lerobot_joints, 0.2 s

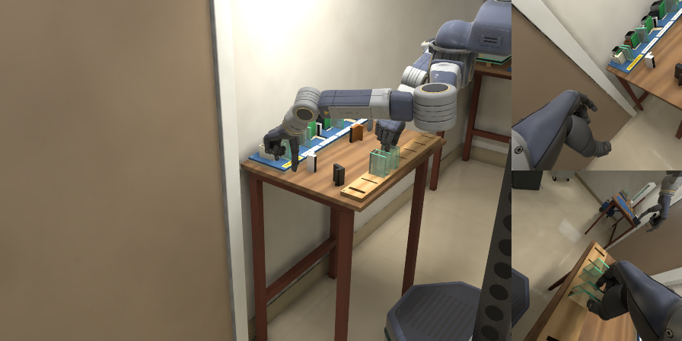R joints 16 67 -105 109 51 -49 11, 291 106 84, 10 0 -99, 0 100 0, 10, tips 15 29 125, 15 64 126, 6 43 74, -10 40 66, -21 39 59. L joints 103 89 -96 83 115 -55 -45, 390 539 180, 0 0 -100, -96 26 0, 43, tips 15 -7 125, 15 -86 125, 6 -43 74, -10 -40 66, -21 -39 59. Torso joints 642. Base. Camera -464 1627 880, 59 -66 -46, -76 -65 -3
{"right_j1.pos": 15.8, "right_j2.pos": 66.6, "right_j3.pos": -104.5, "right_j4.pos": 109.4, "right_j5.pos": 50.7, "right_j6.pos": -49.1, "right_j7.pos": 10.9, "right_grip.pos": 10, "right_thumb_x.pos": 15.3, "right_thumb_y.pos": 28.8, "right_thumb_z.pos": 124.6, "right_index_x.pos": 15.4, "right_index_y.pos": 64.0, "right_index_z.pos": 125.9, "right_middle_x.pos": 5.8, "right_middle_y.pos": 43.2, "right_middle_z.pos": 73.9, "right_ring_x.pos": -10.0, "right_ring_y.pos": 40.2, "right_ring_z.pos": 66.0, "right_little_x.pos": -21.5, "right_little_y.pos": 39.1, "right_little_z.pos": 59.3, "left_j1.pos": 102.8, "left_j2.pos": 89.1, "left_j3.pos": -96.1, "left_j4.pos": 82.8, "left_j5.pos": 114.9, "left_j6.pos": -54.8, "left_j7.pos": -44.5, "left_grip.pos": 45, "left_thumb_x.pos": 14.9, "left_thumb_y.pos": -6.5, "left_thumb_z.pos": 124.5, "left_index_x.pos": 15.3, "left_index_y.pos": -86.5, "left_index_z.pos": 125.1, "left_middle_x.pos": 6.2, "left_middle_y.pos": -43.3, "left_middle_z.pos": 74.3, "left_ring_x.pos": -9.9, "left_ring_y.pos": -39.8, "left_ring_z.pos": 65.5, "left_little_x.pos": -21.1, "left_little_y.pos": -39.3, "left_little_z.pos": 59.5, "t1.pos": 642.4, "forward.pos": 0.0, "left.pos": 0.0, "turn_left.pos": 0.0}

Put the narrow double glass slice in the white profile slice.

{"right_j1.pos": 15.8, "right_j2.pos": 66.6, "right_j3.pos": -104.6, "right_j4.pos": 109.4, "right_j5.pos": 50.7, "right_j6.pos": -49.1, "right_j7.pos": 10.9, "right_grip.pos": 0, "right_thumb_x.pos": 17.0, "right_thumb_y.pos": 44.8, "right_thumb_z.pos": 119.9, "right_index_x.pos": 18.3, "right_index_y.pos": 47.7, "right_index_z.pos": 120.2, "right_middle_x.pos": 5.8, "right_middle_y.pos": 43.2, "right_middle_z.pos": 70.9, "right_ring_x.pos": -10.0, "right_ring_y.pos": 40.2, "right_ring_z.pos": 63.4, "right_little_x.pos": -20.9, "right_little_y.pos": 39.1, "right_little_z.pos": 56.7, "left_j1.pos": 102.8, "left_j2.pos": 89.1, "left_j3.pos": -96.1, "left_j4.pos": 82.8, "left_j5.pos": 114.9, "left_j6.pos": -54.8, "left_j7.pos": -44.5, "left_grip.pos": 45, "left_thumb_x.pos": 14.9, "left_thumb_y.pos": -6.6, "left_thumb_z.pos": 124.5, "left_index_x.pos": 14.6, "left_index_y.pos": -87.4, "left_index_z.pos": 125.9, "left_middle_x.pos": 6.2, "left_middle_y.pos": -43.3, "left_middle_z.pos": 74.4, "left_ring_x.pos": -10.0, "left_ring_y.pos": -39.9, "left_ring_z.pos": 65.7, "left_little_x.pos": -21.0, "left_little_y.pos": -39.7, "left_little_z.pos": 58.8, "t1.pos": 642.4, "forward.pos": -0.1, "left.pos": 0.1, "turn_left.pos": 0.0}
